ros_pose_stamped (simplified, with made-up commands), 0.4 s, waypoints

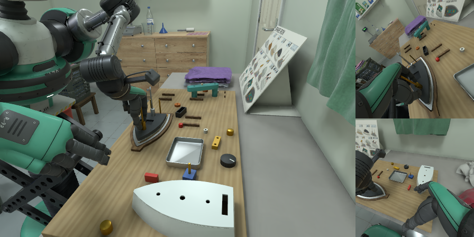R 419 -287 152, -17 57 -80, 98 2 -20, 96, tips 15 -9 124, 23 102 126, 7 103 125, -10 40 66, -21 39 60. L 440 -44 69, 3 5 -100, 3 -100 -5, 12, tips 15 -27 124, 15 -66 125, 6 -44 74, -10 -41 66, -21 -39 60. Base. Camera 669 -532 364, -21 85 -48, 98 21 -4
right_pose: {position: {x: 0.4190, y: -0.2874, z: 0.1523}, orientation: {x: -0.687, y: -0.656, z: -0.142, w: 0.280}}
right_gripper: {position: 0.0960}
right_thumb: {thumb_x: 0.0150, thumb_y: -0.0091, thumb_z: 0.1240}
right_index: {index_x: 0.0235, index_y: 0.1016, index_z: 0.1257}
right_middle: {middle_x: 0.0065, middle_y: 0.1029, middle_z: 0.1255}
right_ring: {ring_x: -0.0096, ring_y: 0.0399, ring_z: 0.0660}
right_little: {little_x: -0.0210, little_y: 0.0388, little_z: 0.0597}
left_pose: {position: {x: 0.4398, y: -0.0445, z: 0.0692}, orientation: {x: -1.000, y: -0.012, z: -0.013, w: 0.025}}
left_gripper: {position: 0.0125}
left_thumb: {thumb_x: 0.0151, thumb_y: -0.0275, thumb_z: 0.1244}
left_index: {index_x: 0.0150, index_y: -0.0661, index_z: 0.1253}
left_middle: {middle_x: 0.0059, middle_y: -0.0438, middle_z: 0.0739}
left_ring: {ring_x: -0.0099, ring_y: -0.0406, ring_z: 0.0660}
left_little: {little_x: -0.0212, little_y: -0.0389, little_z: 0.0596}
base: {forward: 0.0000, left: 0.0000, turn_left: 0.000}

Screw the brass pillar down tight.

right_pose: {position: {x: 0.4184, y: -0.2879, z: 0.1535}, orientation: {x: -0.687, y: -0.656, z: -0.143, w: 0.279}}
right_thumb: {thumb_x: 0.0150, thumb_y: -0.0092, thumb_z: 0.1242}
right_index: {index_x: 0.0236, index_y: 0.1035, index_z: 0.1257}
right_middle: {middle_x: 0.0065, middle_y: 0.1031, middle_z: 0.1255}
right_ring: {ring_x: -0.0097, ring_y: 0.0399, ring_z: 0.0655}
right_little: {little_x: -0.0208, little_y: 0.0388, little_z: 0.0597}
left_pose: {position: {x: 0.4415, y: -0.0450, z: 0.0714}, orientation: {x: -0.998, y: -0.053, z: -0.013, w: 0.020}}
left_gripper: {position: 0.0120}
left_thumb: {thumb_x: 0.0155, thumb_y: -0.0272, thumb_z: 0.1244}
left_index: {index_x: 0.0148, index_y: -0.0658, index_z: 0.1253}
left_middle: {middle_x: 0.0057, middle_y: -0.0440, middle_z: 0.0741}
left_little: {little_x: -0.0209, little_y: -0.0389, little_z: 0.0596}
base: {forward: -0.0001, left: 0.0000, turn_left: 0.000}
